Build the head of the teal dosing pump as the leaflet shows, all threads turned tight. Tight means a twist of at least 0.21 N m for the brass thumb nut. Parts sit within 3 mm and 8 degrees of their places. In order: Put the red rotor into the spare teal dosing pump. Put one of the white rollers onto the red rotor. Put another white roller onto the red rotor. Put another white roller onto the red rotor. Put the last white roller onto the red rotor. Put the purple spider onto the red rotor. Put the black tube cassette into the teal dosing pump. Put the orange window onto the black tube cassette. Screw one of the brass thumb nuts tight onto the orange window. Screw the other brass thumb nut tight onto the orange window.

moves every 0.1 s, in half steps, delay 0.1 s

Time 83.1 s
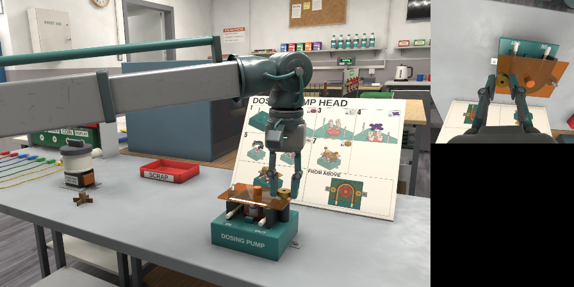C513 R532561408500600500416500555027e508507401

R500500500500616500507
R500500500500568500500
hold
hold
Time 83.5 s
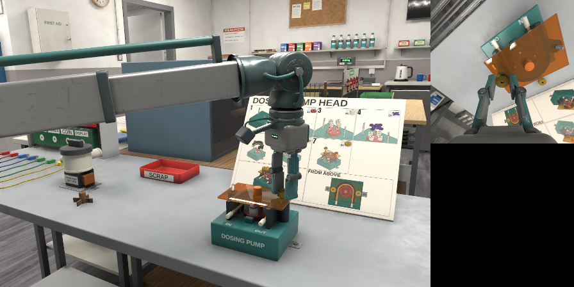C513 R532561408500600500453500588027e508507401

hold
hold
hold
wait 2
R500500500500452500500
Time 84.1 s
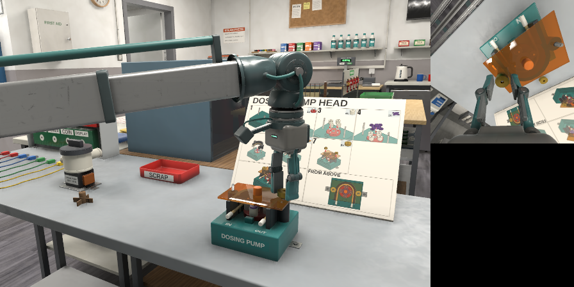C513 R532561408500600500454500589034e508507401

R500500500500402500500
R500500500500360500500
R500500500500342500500
R500500500500336500500
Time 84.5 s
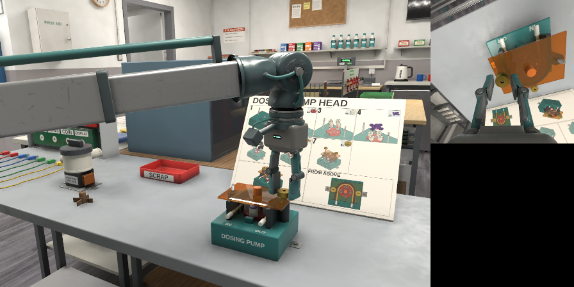C513 R532561408500600500418500557034e508507401

R500500500500334500500
R500500500500334500500
R500500500500334500500
R500500500500334500500
